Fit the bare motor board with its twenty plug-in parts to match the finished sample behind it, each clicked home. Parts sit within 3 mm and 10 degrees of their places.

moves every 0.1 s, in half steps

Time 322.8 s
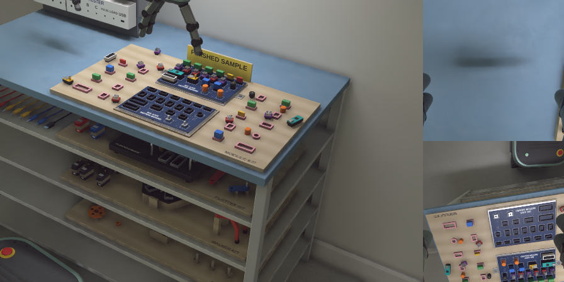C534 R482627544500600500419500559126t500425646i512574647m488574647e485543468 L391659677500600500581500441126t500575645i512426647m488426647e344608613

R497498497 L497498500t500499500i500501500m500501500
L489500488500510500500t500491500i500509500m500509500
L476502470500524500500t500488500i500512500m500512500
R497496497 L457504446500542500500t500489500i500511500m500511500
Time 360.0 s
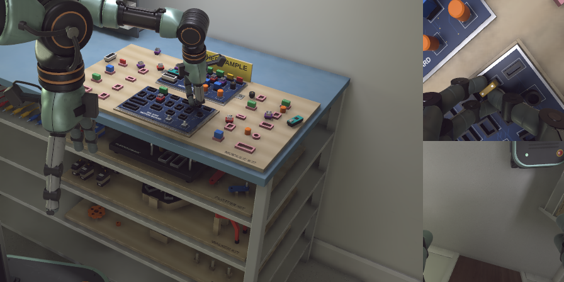C534 R451627420500600500513500599126t500425646i512574647m488574647e386544381 L498688584507598521531518407000t500503641i512485647m488499642e416618582

L499488501m500498501
L499478501t500503501m500497501
L499470501t500503501
L500468503499502501500t500504501i500501500m500494502
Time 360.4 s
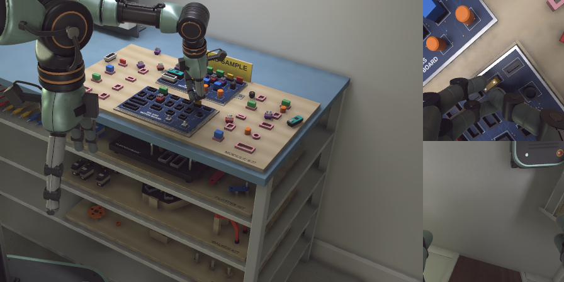C534 R451627420500600500513500599126t500425646i512574647m488574647e386544381 L498684583508598521531517407000t500504641i512485646m488499642e415618582

L506472500497514503500t500508502i500503500m500491503
L512476495496528504500t500510503m500489504
L521482489496546507500t500507503m500492503
L528488487495562509500t500504502
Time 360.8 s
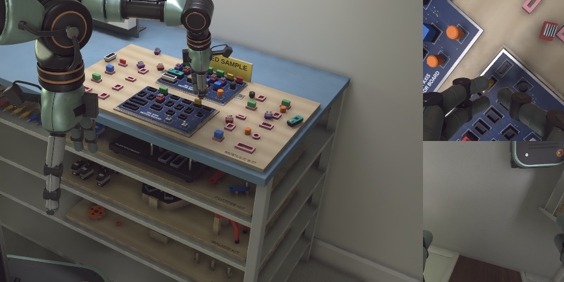C534 R451627420500600500513500599126t500425646i512574647m488574647e386544381 L501680582508598517507516402008t500513644i512487646m488488646e417617583

L532492483494572513500
L536494481495576514500t500501501
L537496480499580516500t500500501
L537498480499582516500
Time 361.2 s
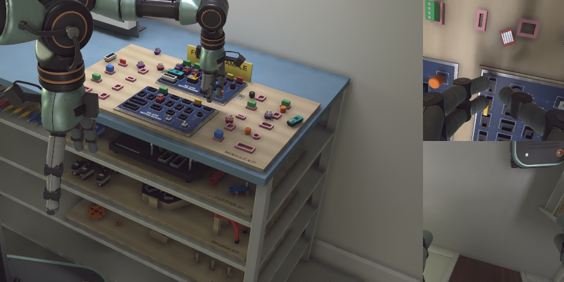C534 R451627420500600500513500599126t500425646i512574647m488574647e386544381 L509679578505599511453512412010t500514645i512488646m488487646e426616582

L537500480502580515500
L536502481504578514500t500499500m500501500
L533504481506576511500
L530508481508572510500
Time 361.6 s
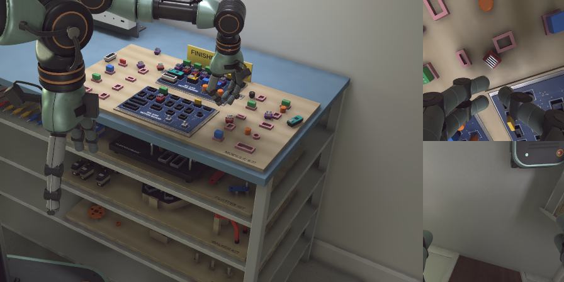C534 R451627420500600500513500599126t500425646i512574647m488574647e386544381 L516680574501599512414507449009t500513645i512488646m488488646e436613577

L522514485506556508500
L516518491506540505500
L508520497503522503500
L503520500
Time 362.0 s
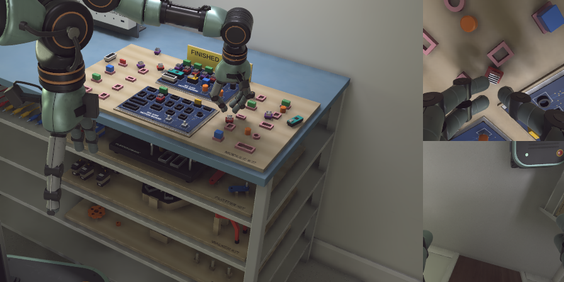C534 R451627420500600500513500599126t500425646i512574647m488574647e386544381 L519684571501599515404505472008t500513645i512488646m488488646e441610574

hold
L497504503
hold
hold
Lt500505500i500496500m500495500
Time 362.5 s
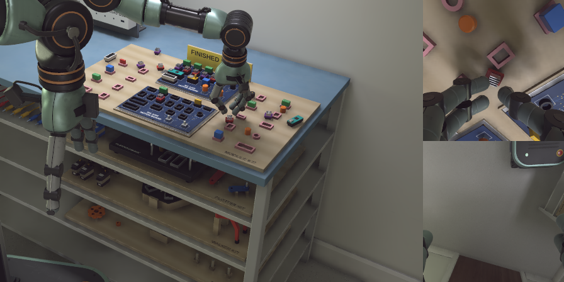C534 R451627420500600500513500599126t500425646i512574647m488574647e386544381 L519685572501599515404505472008t500513645i512488646m488488646e442610574

L499500501t500508500i500492500m500492500
hold
L499502501
hold
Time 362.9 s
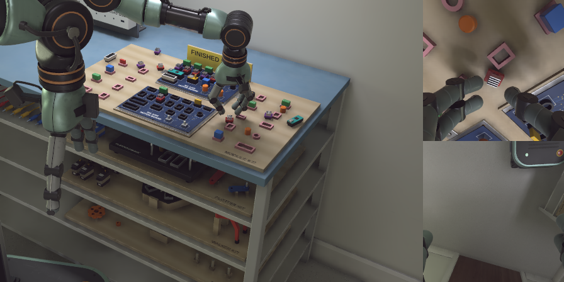C534 R451627420500600500513500599126t500425646i512574647m488574647e386544381 L519685572501599515404505472023t500521645i512481646m488481646e442610574

L499502501
L500506500
L499510501
L499516501
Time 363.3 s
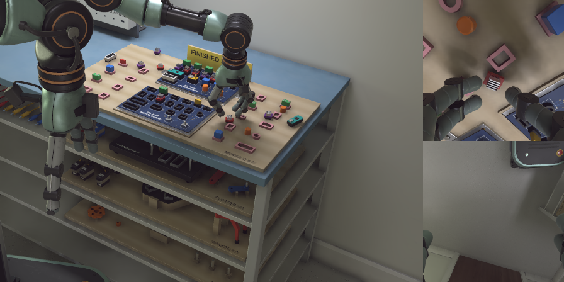C534 R451627420500600500513500599126t500425646i512574647m488574647e386544381 L520687571501599515404505472024t500521645i512480647m488480646e442610574

L497520503
L499520501
L499514501
hold
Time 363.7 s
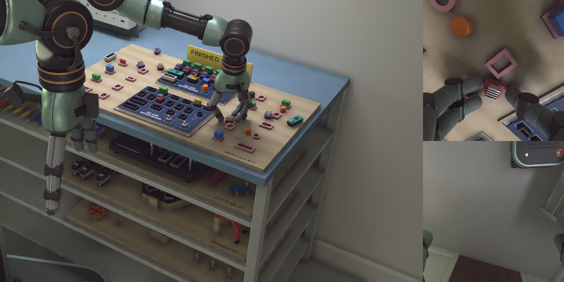C534 R451627420500600500513500599126t500425646i512574647m488574647e386544381 L520691571501599515404505472024t500521645i512480647m488480646e444609573

hold
Lt500496500i500504500m500504500
Li500505500
Lt500496500m500504500
Lt500496500i500505500m500505500
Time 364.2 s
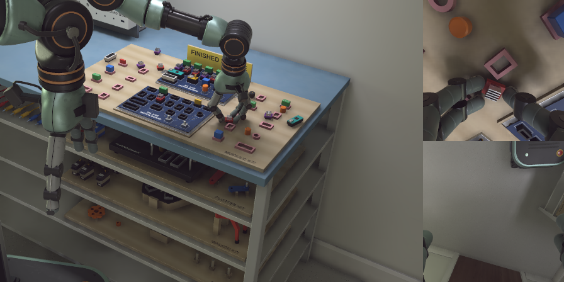C534 R451627420500600500513500599126t500425646i512574647m488574647e386544381 L519691571501599515404505472018t500518645i512483647m488484646e444609573

L500500503500498500500t500495499i500504499m500503499
Lt500484493i500513495m500512495
Lt500474486i500521490m500518491
L497498503t500478488i500519491m500514493
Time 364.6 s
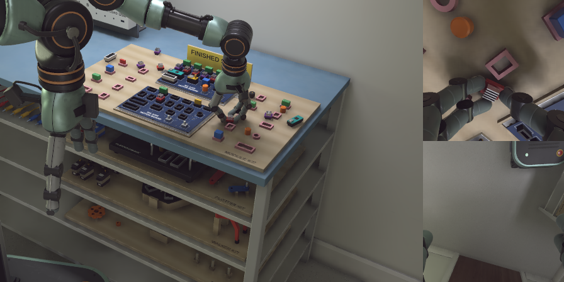C534 R451627420500600500513500599126t500425646i512574647m488574647e386544381 L520691571501599515404505471007t500513644i512483647m488495642e444609573

L497494503t500484493i500520492m500506498
L497486503i500524490m500500501
L499468501i500525489
L496454502500504500500t500485493
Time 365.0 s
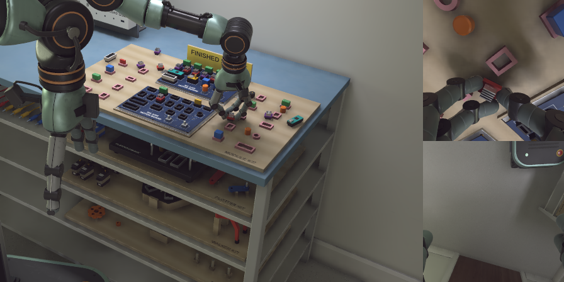C534 R452627420500600500513500599126t500425646i512574647m488574647e386544381 L519688572501599515404505471004t500511643i512482647m488499641e443610574

L492454503500516500500t500486494i500524491m500500501
L481466507500530500500t500487494i500521492m500499501
L471478511500550500500t500488495i500520493
L461484516500566500500t500489495i500518493m500498501
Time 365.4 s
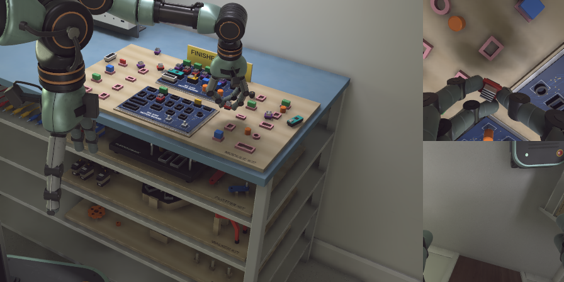C534 R451627420500600500513500599126t500425646i512574647m488574647e386544381 L516681572504599515401506491005t500512644i512482647m488499641e436613575

L454490518500578500500t500490496i500517494m500497502
L449492518499584499500t500491497m500496502
L451496518499584499500t500492497
L450496520500588500500t500493497i500516494
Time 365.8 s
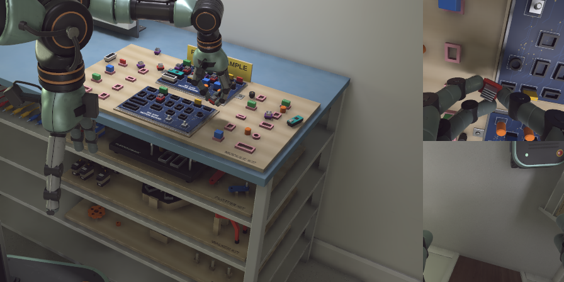C534 R451627420500600500513500599126t500425646i512574647m488574647e386544381 L507679576512599510411506546007t500512644i512482647m488496643e421617580

L451498518500588500500t500493497i500515495
L450500520500588500500t500494498i500514495
L453502520500586500500t500495498i500516494m500499501
L453504520500584500500
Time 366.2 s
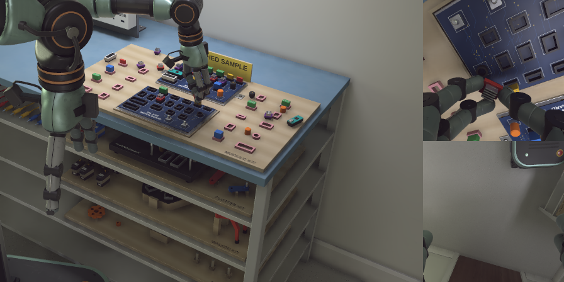C534 R451627420500600500513500599126t500425646i512574647m488574647e386544381 L497679579516599501455506589008t500513645i512482647m488495643e409617589

L453504520500582500500i500514495m500499501
L457504518499576501500m500499500
L467506513499560501500
L478512510500542500500
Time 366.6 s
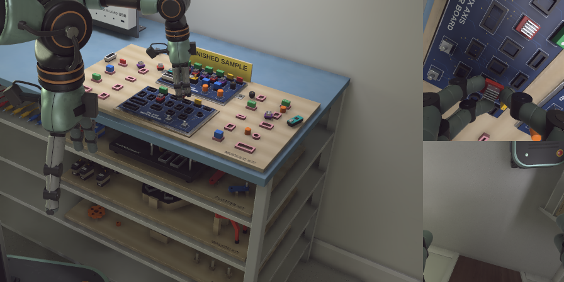C534 R451627420500600500513500599126t500425646i512574647m488574647e386544381 L489680582514599493505506600009t500515645i512483647m488494644e403615598

L486520506500524500500t500496499i500510497m500497501
L495524503t500498499i500508497m500496501
L497522500
L500514500
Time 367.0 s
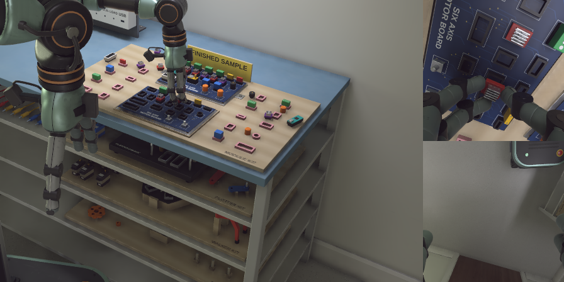C534 R451627420500600500513500599126t500425646i512574647m488574647e386544381 L487685582513599492516506599012t500516646i512484647m488490645e402615599

L499506501t500495498i500508497
Lt500493498i500509497m500501500
Lm500502500
hold
hold
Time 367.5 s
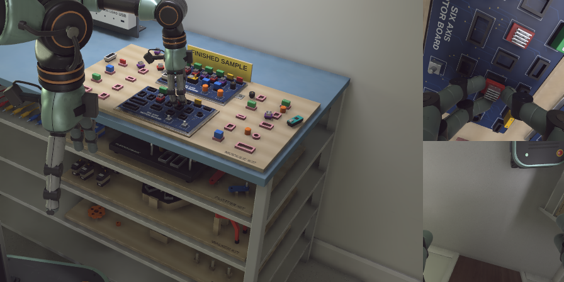C534 R451627420500600500513500599126t500425646i512574647m488574647e386544381 L487686582513599492515506599011t500516646i512484647m488491645e402615598

L499500501
L499504501t500495498
L501506501i500508497m500499500
L504508498
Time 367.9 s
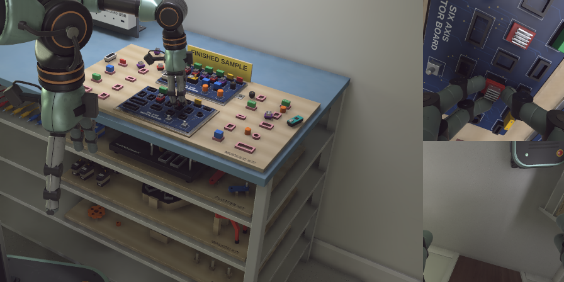C534 R451627420500600500513500599126t500425646i512574647m488574647e386544381 L488687582513599492515506599011t500516646i512484647m488491645e402616598

L503506500
L499504501
Lt500493498i500509497m500501500
Lt500491497i500511496m500503499
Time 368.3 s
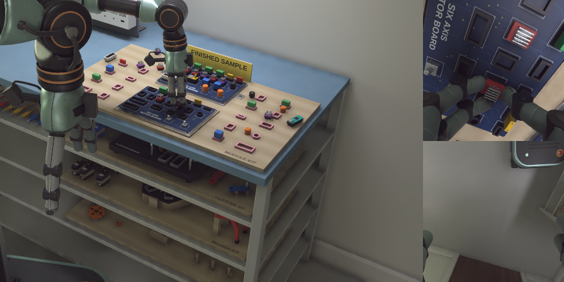C534 R451627420500600500513500599126t500425646i512574647m488574647e386544381 L488688582513599492515506599011t500515645i512484646m488491645e403616598

Lt500489496i500513496m500504499
Lt500488495i500514495m500504498
Lt500491497i500511497
L499502501t500498499i500504498m500499500
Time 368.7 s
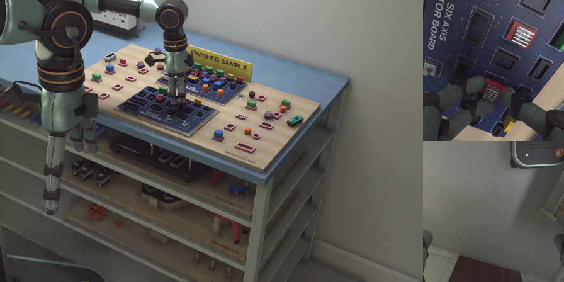C534 R451627420500600500513500599126t500425646i512574647m488574647e386544381 L488688582513599492515506599008t500514645i512483647m488495643e403616598

Lt500502500i500500499m500497501
L497500500t500503500i500498499m500495501
L497496500t500504500i500497500m500494501
L497482500t500504500i500496500m500494501
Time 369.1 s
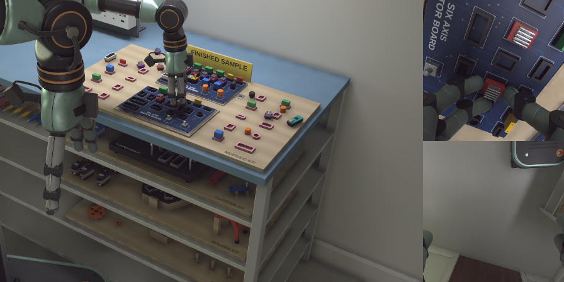C534 R451627420500600500513500599126t500425646i512574647m488574647e386544381 L488688582513599492515506599016t500518645i512481646m488490644e403616598

L497468500t500505500i500496500m500490501
L494470489498500514500i500498500m500491502
L490478478497500530500
L493488472496500526500m500496501
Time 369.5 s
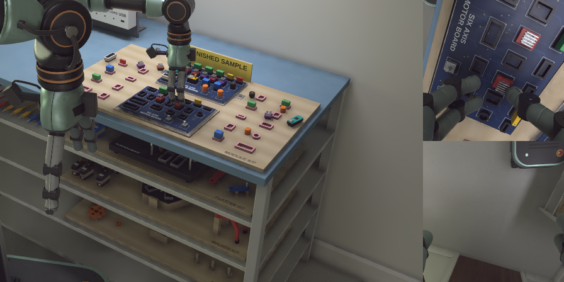C534 R451627420500600500513500599126t500425646i512574647m488574647e386544381 L486682579501600490514510599026t500522645i512478646m488481646e406616596

L496498478495500512500
L495506488
L496510496497500500500m500499500
L496518502
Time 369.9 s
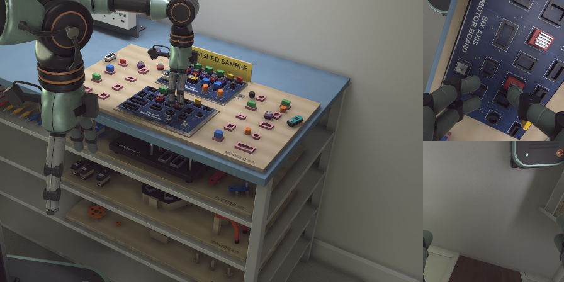C534 R451627420500600500513500599126t500425646i512574647m488574647e387544381 L486683576499599488514512598027t500522645i512478646m488479646e409617594

L496528504
L497528503
Lt500503502
Lt500504503
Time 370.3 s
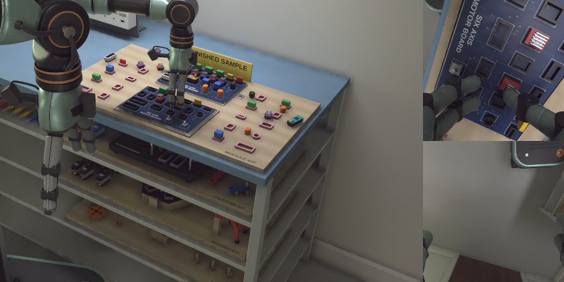C534 R451627420500600500513500599126t500425646i512574647m488574647e386544381 L486684577499599490514510599023t500519643i512478646m488479646e409616594

Lt500505504
L494518497t500508505i500499500m500498500
L497504500497500500500t500509505
L496488504500498500500t500510505
L493482520500484500500t500510504
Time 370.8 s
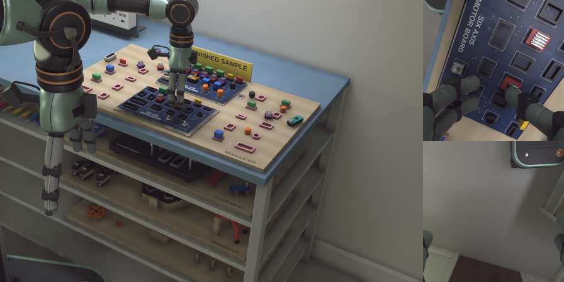C534 R451627420500600500513500599126t500425646i512574647m488574647e386544381 L486683577499600491514509599029t500524646i512478646m488477646e408617594

L484482539500466500500t500505501
L469486561500442500500t500498498
L460490577503424500500t500496497
L457492590503410500500t500496498
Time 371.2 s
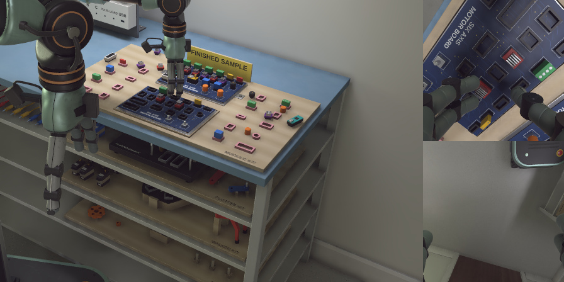C534 R451627420500600500513500599126t500425646i512574647m488574647e387544381 L481680588503600492478508597032t500526646i512477646m488477646e402613606

L454496596503402503500
L454496599503400503500
L454498599503400503500
L453498597502400504500
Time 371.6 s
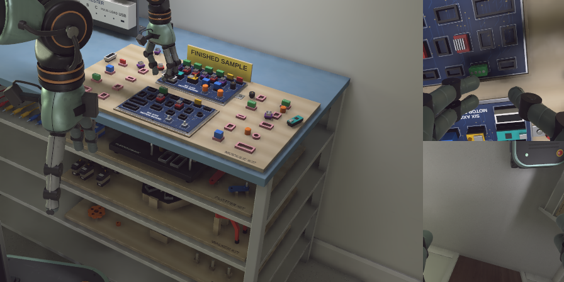C534 R451627420500600500513500599126t500425646i512574647m488574647e386544381 L472679608505600497420506560030t500524645i512477646m488477646e395600628

L453500597502400504500
L454502599502398504500
L454504596500400503500
L457506593497404503500
